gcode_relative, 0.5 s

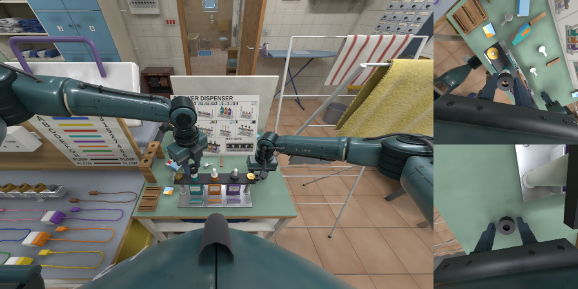R 481 -181 15, 0 0 -100, 1 100 0, 46. L 411 81 174, -1 1 -100, 71 -70 -1, 33. Base. Head 0 44. Camera 112 0 564, 72 0 -69, 0 -100 0

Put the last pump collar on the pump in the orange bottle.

T1 G91 G1 X0.0 Y0.0 Z0.0 A0.0 B0.1 C0.0 S23.7
T2 G91 G1 X-0.6 Y-0.9 Z-32.2 A0.0 B0.0 C0.0 S23.8
